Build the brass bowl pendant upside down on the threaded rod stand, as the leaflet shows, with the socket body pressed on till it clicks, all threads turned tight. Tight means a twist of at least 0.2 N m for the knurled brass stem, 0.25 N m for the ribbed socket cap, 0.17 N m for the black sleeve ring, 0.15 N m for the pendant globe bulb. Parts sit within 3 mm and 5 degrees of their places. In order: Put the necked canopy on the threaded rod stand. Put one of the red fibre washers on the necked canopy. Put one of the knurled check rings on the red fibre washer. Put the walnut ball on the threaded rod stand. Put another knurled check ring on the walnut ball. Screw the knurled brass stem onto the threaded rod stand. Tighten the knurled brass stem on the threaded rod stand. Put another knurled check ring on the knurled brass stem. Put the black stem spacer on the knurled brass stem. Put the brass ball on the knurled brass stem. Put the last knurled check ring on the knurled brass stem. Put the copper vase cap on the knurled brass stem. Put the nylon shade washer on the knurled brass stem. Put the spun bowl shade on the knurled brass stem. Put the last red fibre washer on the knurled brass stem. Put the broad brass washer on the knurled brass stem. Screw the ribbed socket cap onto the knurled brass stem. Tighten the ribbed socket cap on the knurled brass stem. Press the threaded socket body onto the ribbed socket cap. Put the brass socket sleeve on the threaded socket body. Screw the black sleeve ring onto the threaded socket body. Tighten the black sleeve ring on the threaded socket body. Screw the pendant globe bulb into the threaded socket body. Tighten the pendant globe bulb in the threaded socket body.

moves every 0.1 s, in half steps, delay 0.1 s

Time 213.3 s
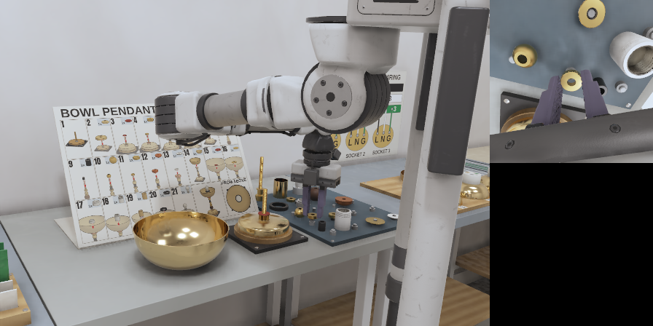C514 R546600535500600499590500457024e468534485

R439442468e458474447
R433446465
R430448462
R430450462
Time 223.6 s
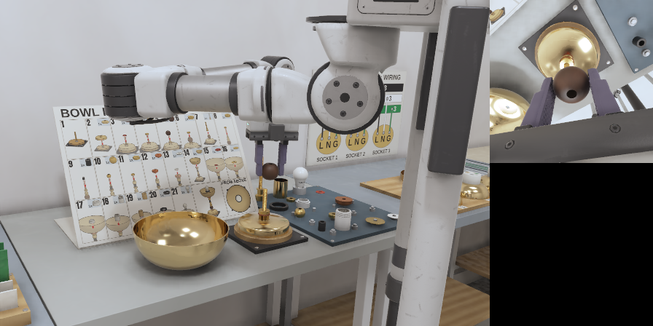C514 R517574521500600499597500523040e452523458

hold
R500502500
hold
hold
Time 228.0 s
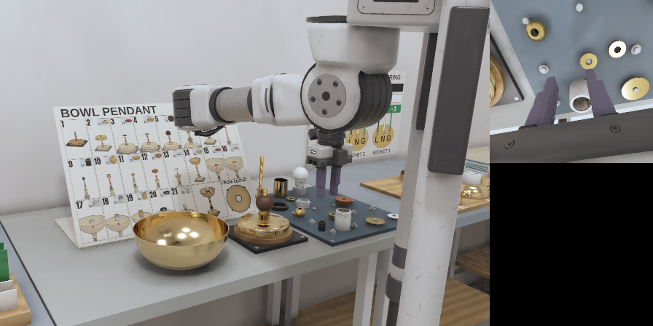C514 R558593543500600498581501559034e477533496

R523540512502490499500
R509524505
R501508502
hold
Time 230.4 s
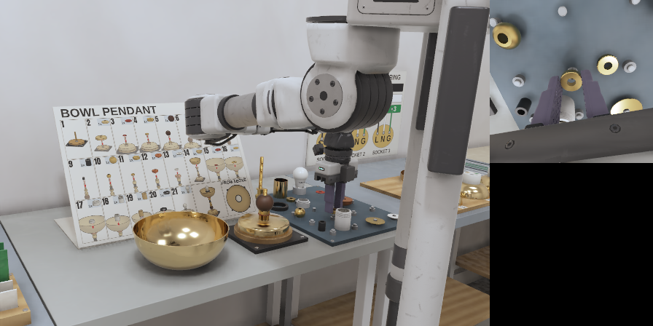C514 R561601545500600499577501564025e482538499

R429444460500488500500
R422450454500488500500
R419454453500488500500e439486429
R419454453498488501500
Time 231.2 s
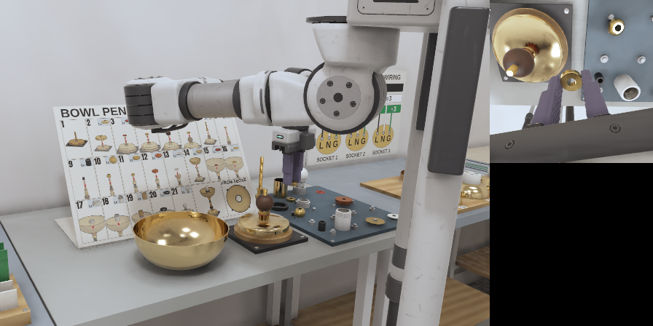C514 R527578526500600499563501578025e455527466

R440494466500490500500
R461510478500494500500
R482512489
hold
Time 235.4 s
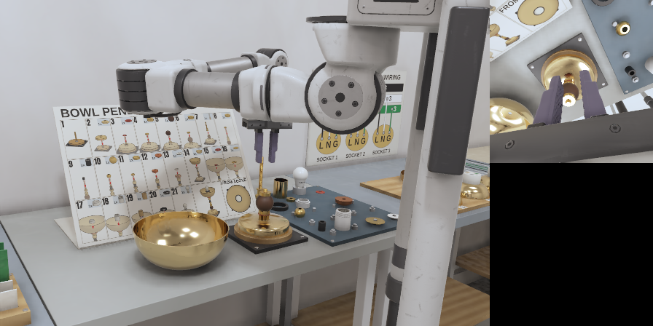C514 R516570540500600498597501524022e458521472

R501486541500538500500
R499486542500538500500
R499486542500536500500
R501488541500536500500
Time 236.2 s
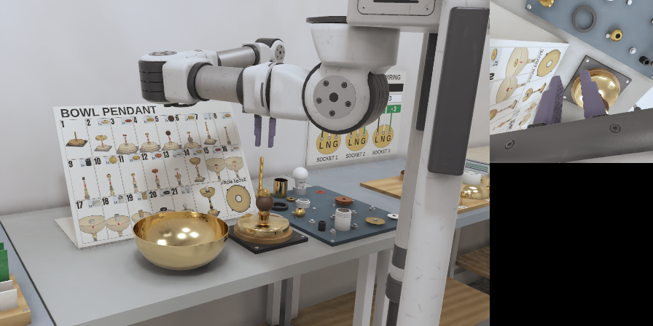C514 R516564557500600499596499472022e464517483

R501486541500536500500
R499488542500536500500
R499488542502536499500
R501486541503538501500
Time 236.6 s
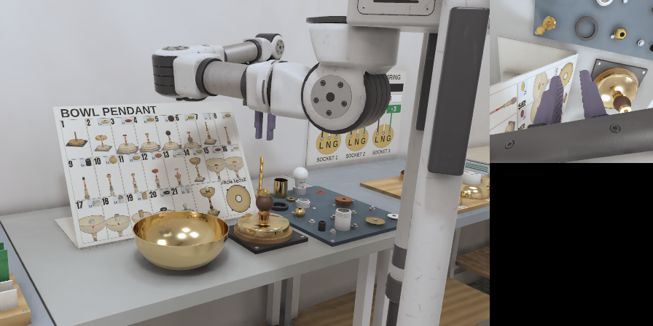C514 R516561566500600498585499447022e469515489

R501486541501538502500
R499488542500536500500
R499496540500536500500
R500508538500538500500
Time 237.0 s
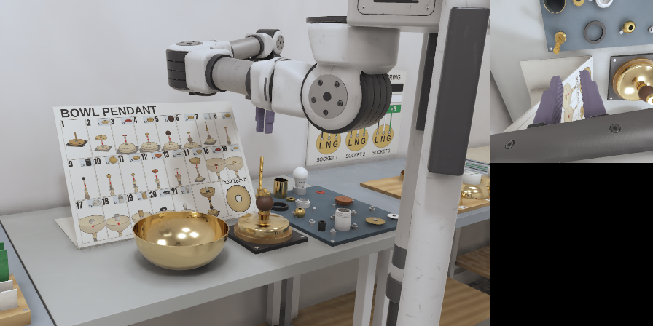C514 R516558575500600499566499425022e475513495

R502530528500530500500e519520518
R501552513502516499500
R500564504502508499500
R498558501
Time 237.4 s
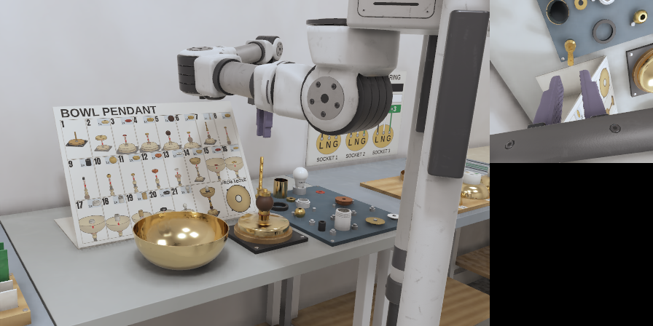C514 R516566581500600499549499413022e478518499

R502544499
hold
R500504500
R500500500
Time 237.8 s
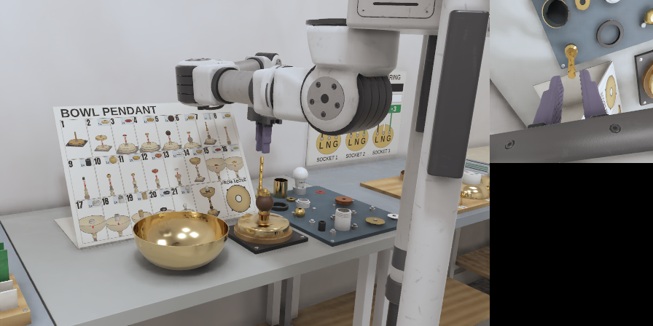C514 R516573581500600499548499412022e478521499

hold
R500514500
R498540501
R498568501
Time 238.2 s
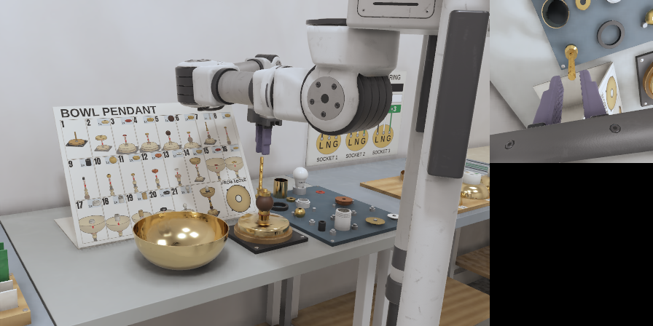C514 R516575581500600499548499412022e478521499

R498586501
R500584500
R502564499
R502538499
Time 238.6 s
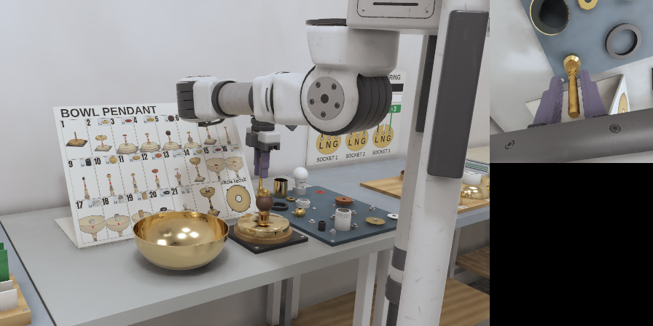C514 R516592581500600499548499412022e479529498

R500516500
hold
R500500500
R500500500500500500478
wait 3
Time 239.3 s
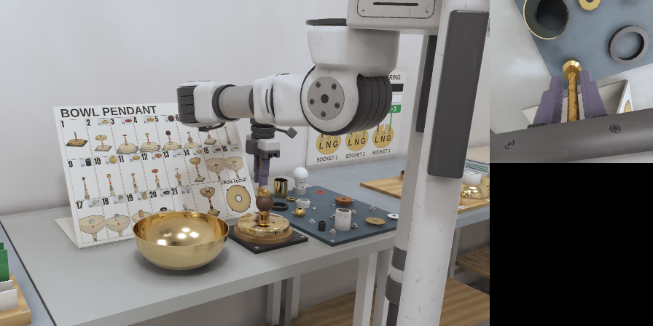C514 R516596581500600499548499412022e479531498

hold
hold
hold
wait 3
R500478500
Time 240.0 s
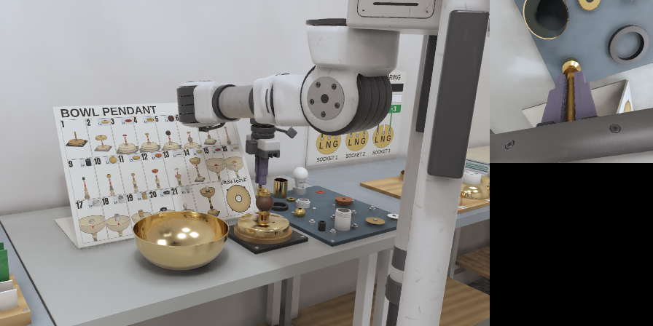C514 R516596581500600499548499412009e479531498

R500454500
R500424500
R500404500e500462504
R498394501e499452503
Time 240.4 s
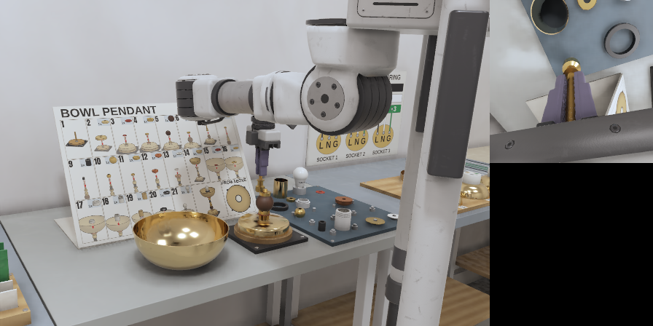C514 R516587581500600499548499412009e478527498

R500398500498498501500e502446504
R499408498498496501500e504454505
R499418494500492500500
R500446476500480500500
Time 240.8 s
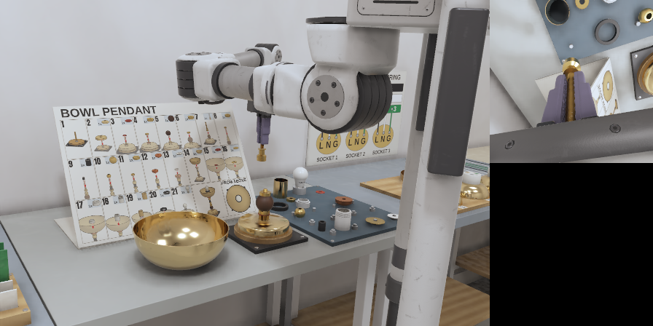C514 R516565581500600499549499413009e479516499

R499468459500470500500
R498488448500464500500
R499500441500464500500
R500508438498464501500
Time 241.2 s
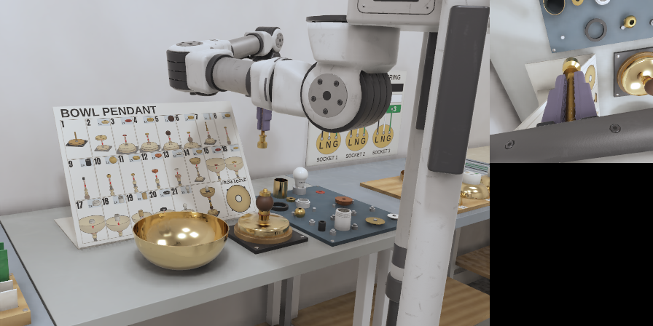C514 R516557573500600499566500424009e474513494

R500508438497464499500e465484457
R501508440499466498500e467476456
R500506438500466500500
R500506438500464500500
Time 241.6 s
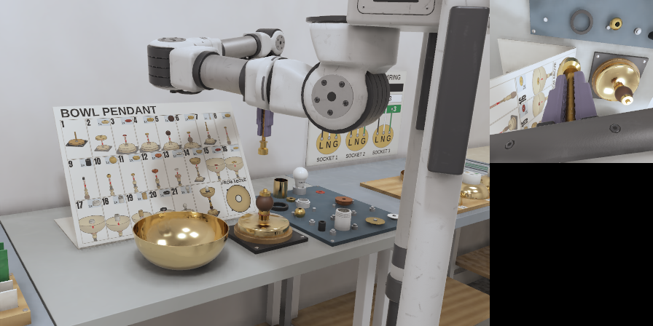C514 R516558560500600499583499445009e466511485

R500508438500464500500
R501508440500464500500
R499508441498464501500
R498506439497466499500
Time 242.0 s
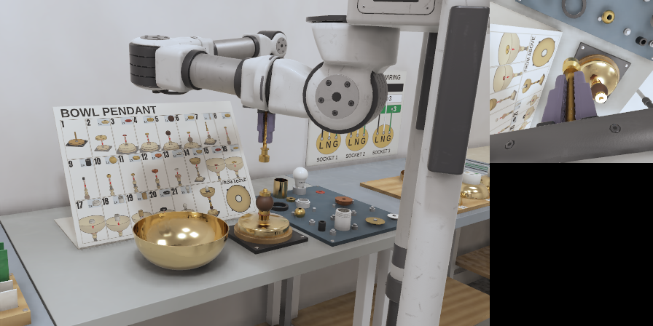C514 R516560547500600500595500469009e460511475

R500506438499466498500
R500508438500464500500
R501508440500464500500
R501508440500466500500
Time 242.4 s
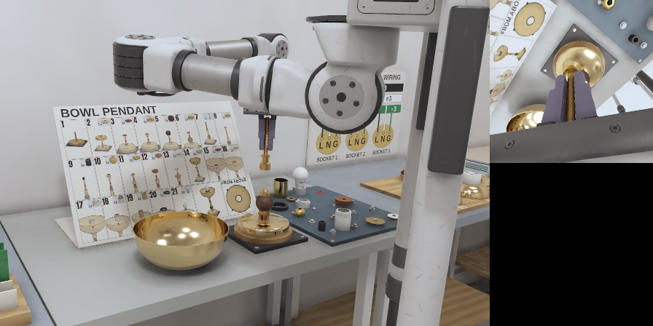C514 R516562532500600499600500499009e454511463

R500508443498466501500
R500516452498468501500
R499524465500472500500
R500518480499484498500
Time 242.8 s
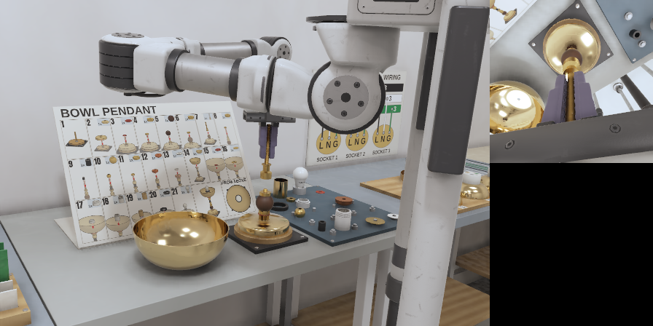C514 R516565520500600499597501523009e451511455

hold
hold
hold
R499500503501500502500
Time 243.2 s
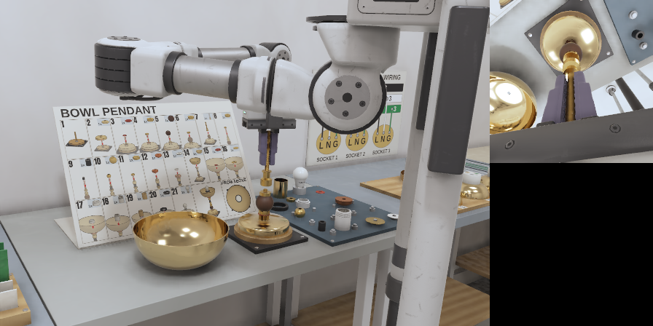C514 R516567519501600498596500528009e451512455

R499504503
R499506503
R501508502
R500510500
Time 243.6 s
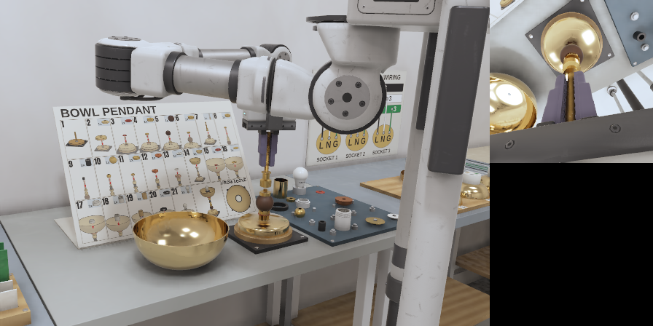C514 R516568519500600499596500528009e451512455

R500510500
R500510500
R500510500e501512502
R500500500
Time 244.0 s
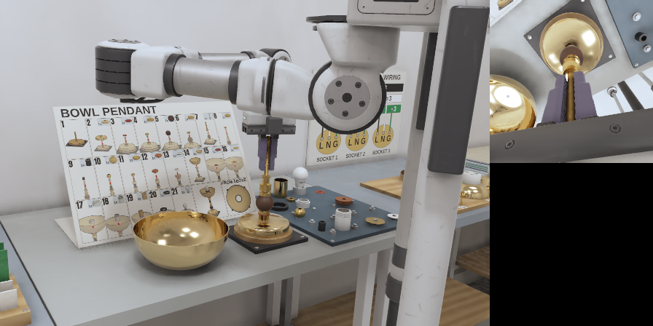C514 R516570519500600499596500528009e451514455

hold
hold
hold
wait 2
R500500500500508500500
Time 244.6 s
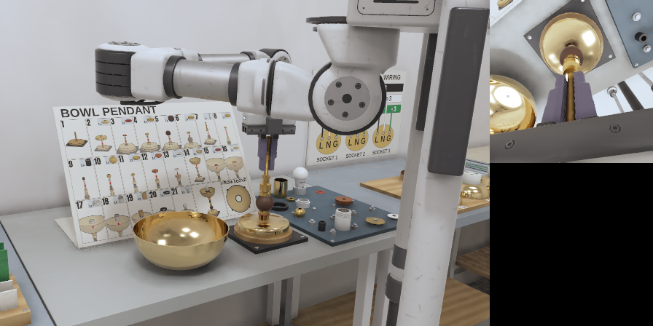C514 R516570519500600499596500528009e451514455

R500500500500546500500
R500500500500586500500
R500500500500606500500
R500500500500608500500
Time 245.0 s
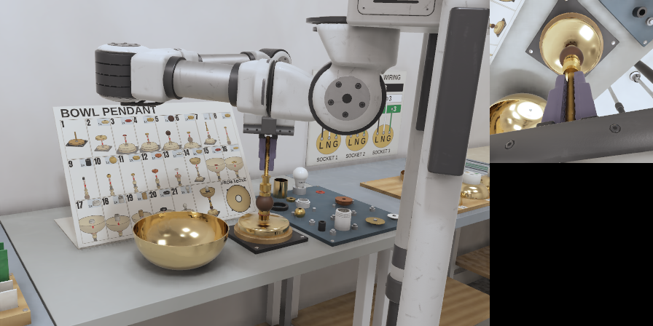C514 R516570519500600499599500485009e451514455

R500500500500608500500
R500500500500610500500
R498500501500610500500
R498500501500608500500e498516501
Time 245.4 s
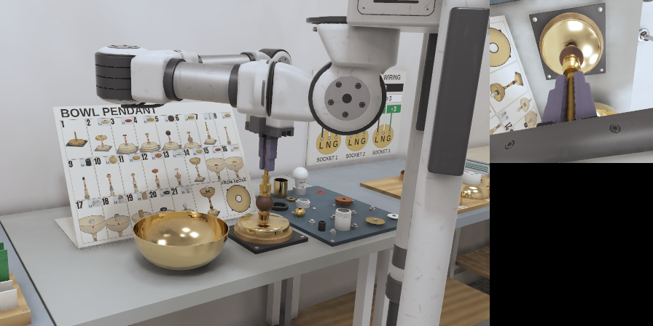C514 R516570519500600499547499412009e451516455

R498500501500608500500
R498500501500610500500
R498500501500610500500
R499500503500608500500
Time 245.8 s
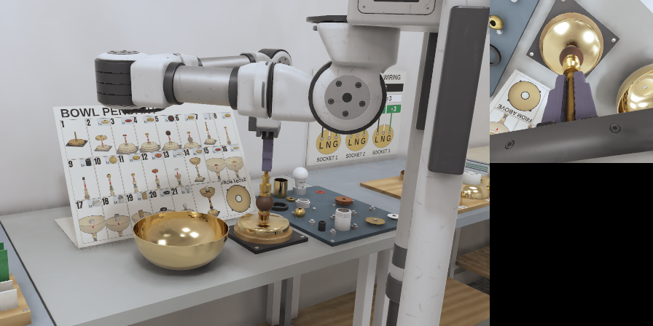C514 R516570519500600499468499405009e451518455

R499500503500608500500e501508502
R499500503500610500500
R499500503500610500500
R499500503500608500500e501510502
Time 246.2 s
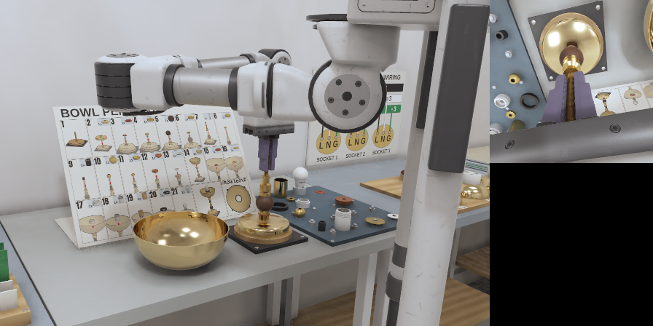C514 R516570519500600499409499458009e451519455

R499500503500608500500
R499500503500610500500
R499500503500610500500
R500500504500602500510e502508504
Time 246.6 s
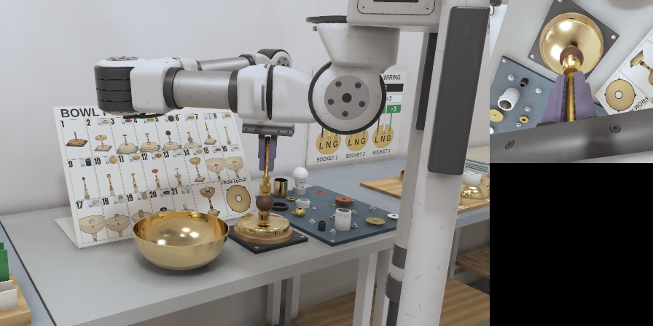C514 R516570519500600499407500538009e451520455

R500500504500564500508
hold
hold
hold
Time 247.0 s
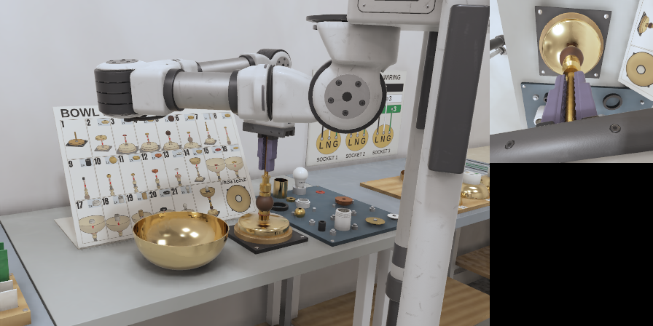C514 R516570519500600499422501563017e451521455

hold
R499500498500492500500
R500500500500454500500
R500500500500412500500
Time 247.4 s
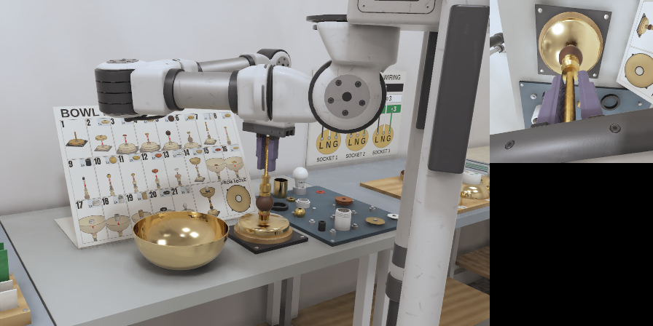C514 R516570519500600499414501550017e451521456

R502500499500394500500
R502500499500390500500
R500500500500388500500
R500500500500388500500e500500500
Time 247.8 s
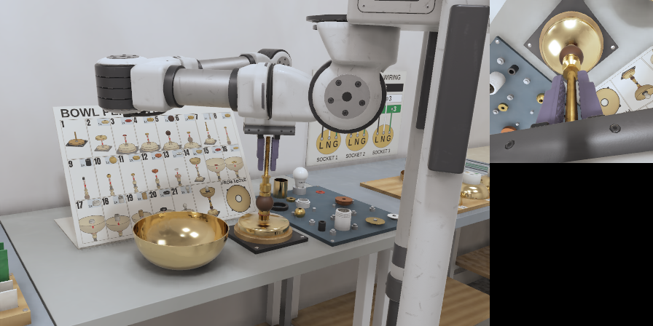C514 R516570519500600499402500482017e451519456

R500500500499390498500
R500500500499390498500
R500500500500388500500
R500500500500388500500
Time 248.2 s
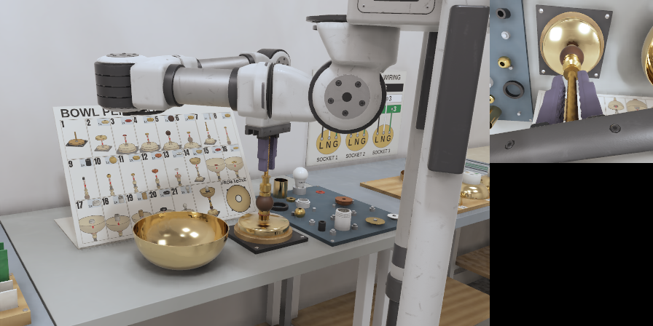C514 R516570519500600499447499415017e451519455

R500500500500390500500e500496500
R500500500500390500500
R500500500500390500500
R500500500500388500500
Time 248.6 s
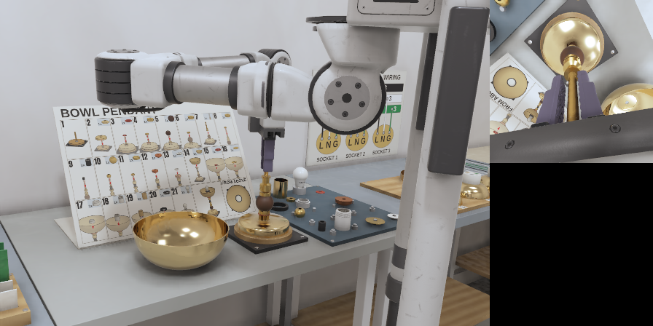C514 R516570519500600499527499404017e451517455

R500500500500388500500e500496500
R500500500500390500500
R500500500500390500500
R500500500500390500500
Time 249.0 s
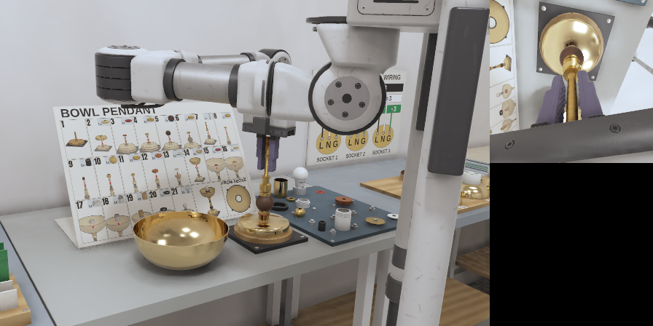C514 R516570519500600499589500455017e451515455

R500500500500388500500
R500500500500388500500e500494500
R500500500500390500500
R500500500500390500500
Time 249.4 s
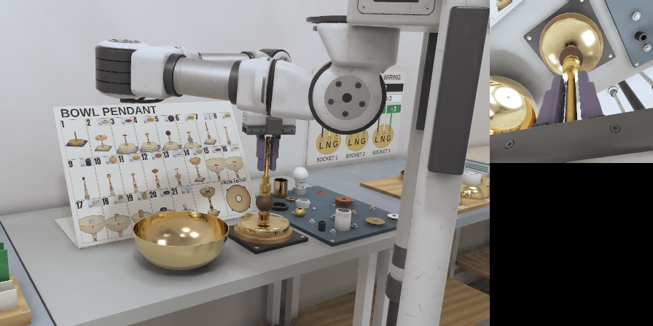C514 R516570519500600499593500536017e451513455

R500500500500388500500
R500500500498388501500e502494504
R499500498498390501500
R500500500500390500500
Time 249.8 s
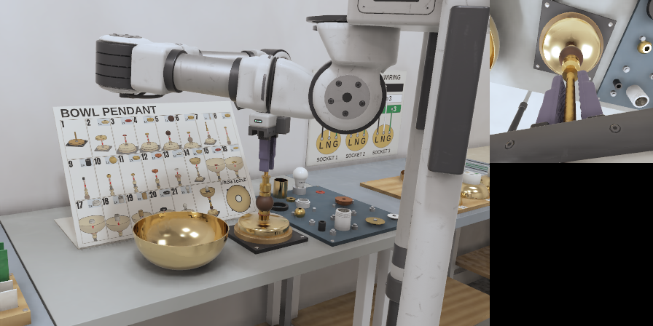C514 R516570519500600498536502593017e451511455

R500500500501390502500
R500500500501396502483
R500500500500434500500
R500500500500474500500
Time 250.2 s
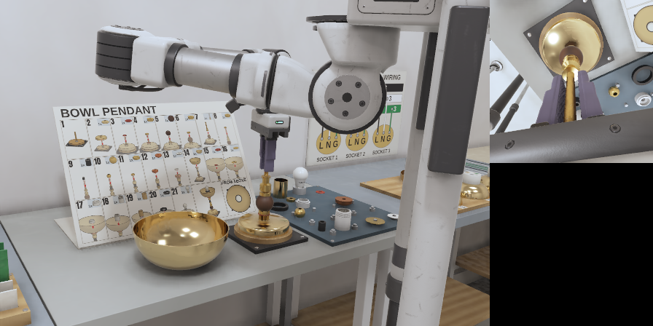C514 R516570519500600499458501591017e452507455

hold
R500500500
hold
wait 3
R498500501500546500500e501512502
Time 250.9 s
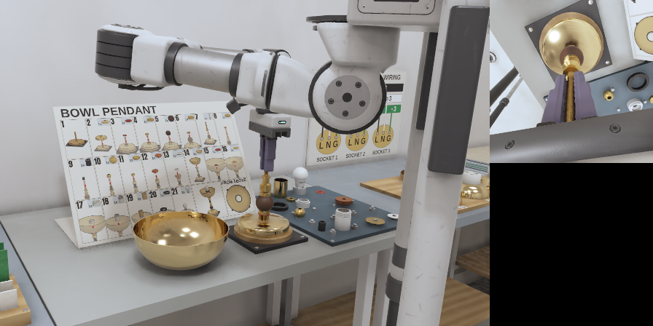C514 R516570519500600499456501590009e452507455

R498500501500592500500
R498500501500610500500
R498500501500612500500
R499500503500612500500e498518501
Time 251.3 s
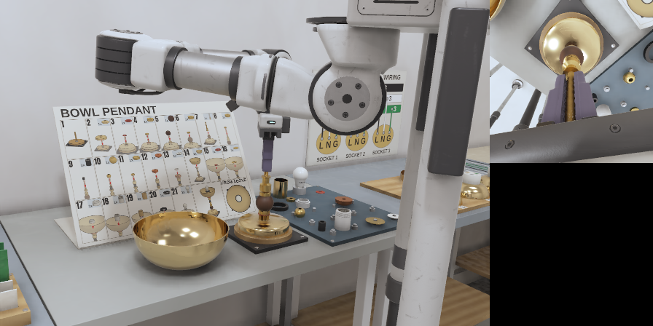C514 R516570519499600499519501598009e451510455

R499500503500612500500
R499500503500612500500
R499500503500614500500
R499500503500614500500e502516504
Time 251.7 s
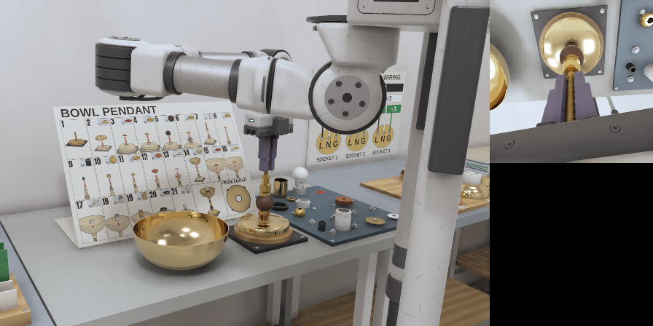C514 R516570519500600499579501561009e451512455

R499500503500612500500
R499500503500612500500
R499500503500612500500
R499500503500612500500
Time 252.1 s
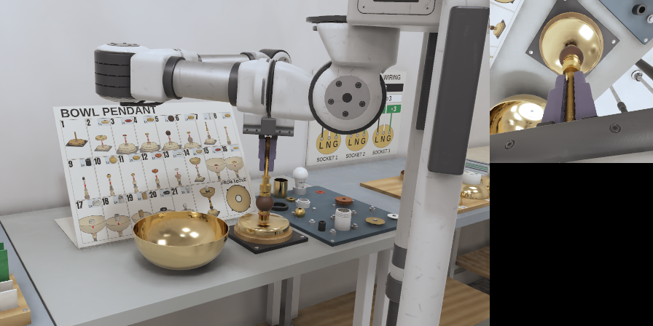C514 R516570519500600499596500472009e451515455

R499500503500612500500e502512504
R499500503500612500500
R499500503500612500500
R501500502500612500500
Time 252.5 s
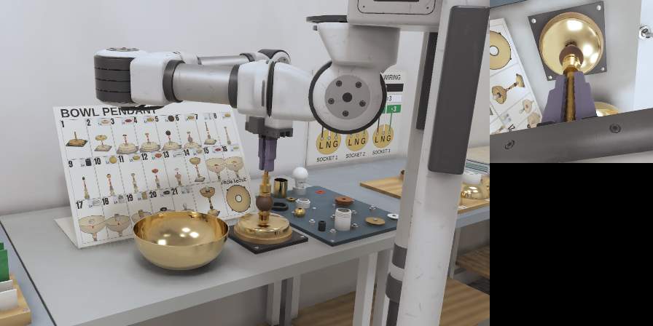C514 R516570519500600499553499415009e451516455

R501500502500612500500e502510504
R501500502500612500500
R501500502500612500500
R501500502500612500500e502512504
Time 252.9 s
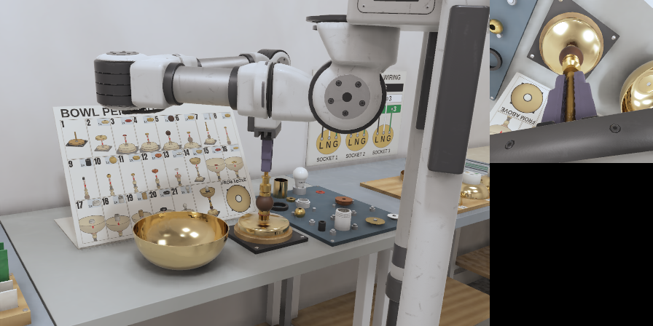C514 R516571519500600499473499404009e451518455

R501500502500614500500
R501500502500612500500
R498500501500612500500
R498500501500612500500e501508502
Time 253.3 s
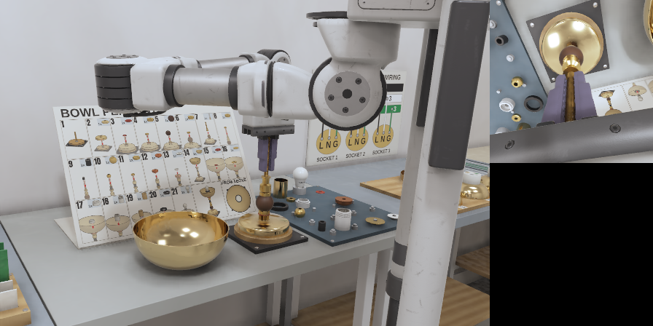C514 R516571519500600498410499456009e451519456

R498500501500612500500
R498500501500612500500
R498500501500604500510
R498500501500566500508
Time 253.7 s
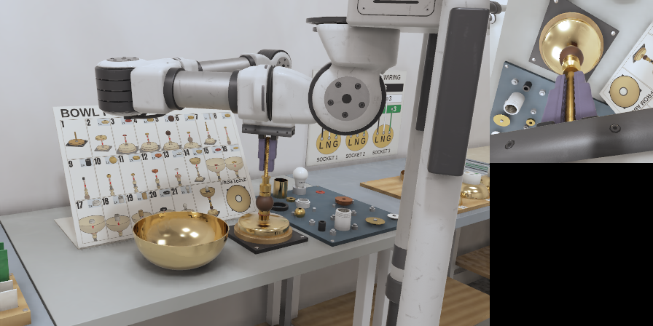C514 R516571519500600498407500537009e451520456

hold
R498500501500504500500
hold
hold
